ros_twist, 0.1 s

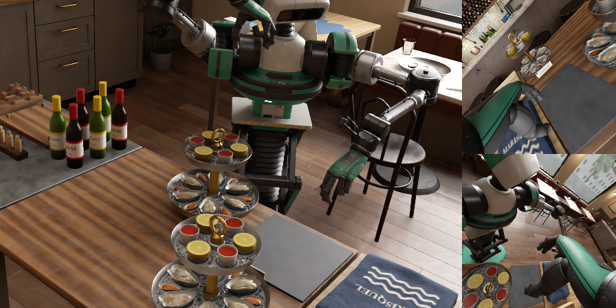R 357 -126 576, -1 -1 -100, -37 93 -1, 79, tips 15 0 124, 23 93 125, 6 93 125, -10 40 66, -22 39 60. L 542 144 220, -1 0 -100, -65 76 1, 50, tips 15 -14 125, 24 -79 125, 6 -79 125, -10 -40 66, -21 -39 60. Base. Camera 1949 -236 1061, -88 5 -46, 0 100 9

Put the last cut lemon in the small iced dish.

right_twist: {linear: {x: 0.002, y: 0.000, z: 0.045}, angular: {x: 0.00, y: 0.00, z: 0.00}}
right_gripper: {position: 0.079}
right_thumb: {thumb_x: 0.000, thumb_y: 0.000, thumb_z: 0.000}
right_index: {index_x: 0.000, index_y: 0.000, index_z: 0.000}
right_middle: {middle_x: 0.000, middle_y: 0.000, middle_z: 0.000}
right_ring: {ring_x: 0.000, ring_y: 0.000, ring_z: 0.000}
right_little: {little_x: 0.000, little_y: 0.000, little_z: 0.000}
left_twist: {linear: {x: 0.000, y: 0.000, z: 0.000}, angular: {x: 0.00, y: 0.00, z: 0.00}}
left_gripper: {position: 0.051}
left_thumb: {thumb_x: 0.000, thumb_y: 0.000, thumb_z: 0.000}
left_index: {index_x: 0.000, index_y: 0.000, index_z: 0.000}
left_middle: {middle_x: 0.000, middle_y: 0.000, middle_z: 0.000}
left_ring: {ring_x: 0.000, ring_y: 0.000, ring_z: 0.000}
left_little: {little_x: 0.000, little_y: 0.000, little_z: 0.000}
cmd_vel: {linear: {x: 0.000, y: 0.000}, angular: {z: 0.00}}
